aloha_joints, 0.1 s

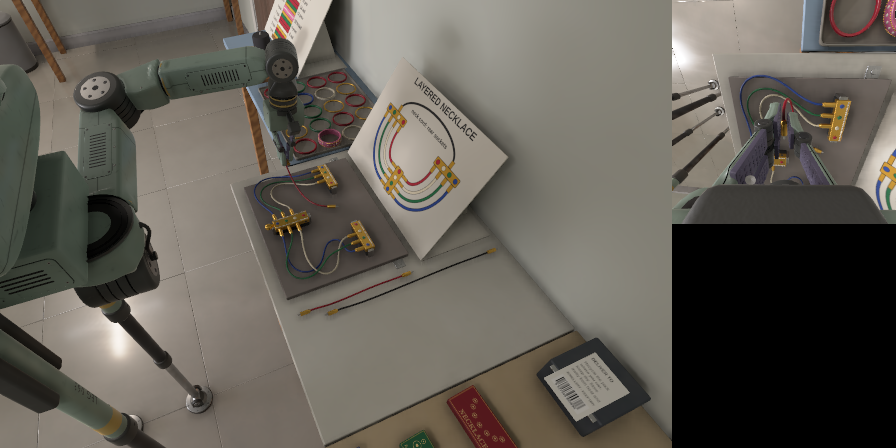R joints -91 104 82 101 73 99 75, 594 301 915, -8 -1 -100, 100 3 -8, 7. Torso joints 609. Base. Camera 441 -496 1593, 21 61 -77, 94 -35 -2
[-1.580, 1.815, 1.430, 1.771, 1.274, 1.735, 1.313, 0.06, 0.609, 0.000, 0.000, 0.000]

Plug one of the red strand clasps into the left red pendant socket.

[-1.463, 1.829, 1.543, 1.741, 1.225, 1.803, 1.251, 0.00, 0.609, 0.000, 0.000, 0.001]
